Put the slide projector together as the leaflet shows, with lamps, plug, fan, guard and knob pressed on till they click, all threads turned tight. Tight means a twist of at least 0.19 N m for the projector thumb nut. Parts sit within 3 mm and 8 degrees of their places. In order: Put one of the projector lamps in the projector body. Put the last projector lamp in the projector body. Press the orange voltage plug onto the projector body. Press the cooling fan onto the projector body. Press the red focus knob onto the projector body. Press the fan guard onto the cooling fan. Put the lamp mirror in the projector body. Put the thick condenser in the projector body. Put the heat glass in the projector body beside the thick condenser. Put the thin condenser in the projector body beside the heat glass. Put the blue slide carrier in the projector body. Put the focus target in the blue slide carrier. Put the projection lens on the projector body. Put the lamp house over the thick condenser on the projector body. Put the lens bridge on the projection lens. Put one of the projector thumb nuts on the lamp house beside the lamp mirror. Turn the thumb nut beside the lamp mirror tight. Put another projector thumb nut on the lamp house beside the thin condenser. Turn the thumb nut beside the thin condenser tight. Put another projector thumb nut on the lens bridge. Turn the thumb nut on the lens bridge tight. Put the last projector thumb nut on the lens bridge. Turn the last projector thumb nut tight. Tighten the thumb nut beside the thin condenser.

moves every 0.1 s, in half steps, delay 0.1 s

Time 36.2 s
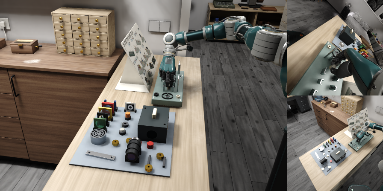C530 R540661560500600500484500401008t515535624i524556625m505560625r490543556l478542551e613588561

R500502497
R500508497t501526489i497487495m500485493
R500512497
R500516497
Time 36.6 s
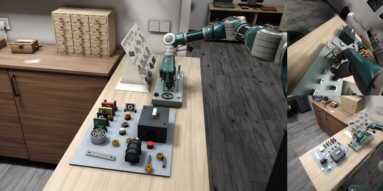C530 R540661559500600499484499401007t515535624i524555625m506560625r490543556l478542551e613588561

R500522497
R498526499
R498526499t503528488i497488495m500487495
R498522499
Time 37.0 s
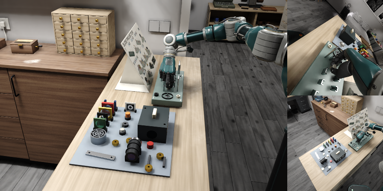C530 R540662559499600499484499401006t516535624i524553625m506559624r490543556l478542551e612589561

R498512499
R498500499
R498492499
R500488497
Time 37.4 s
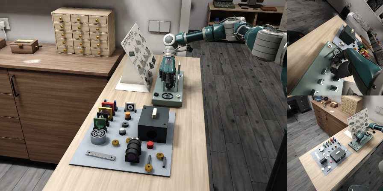C530 R540662560500600499484499401007t517536624i525554625m507560625r490543556l478542551e612588561

R500488497t502527488m498485493
hold
hold
R498492496t501513496i498494498m500492497
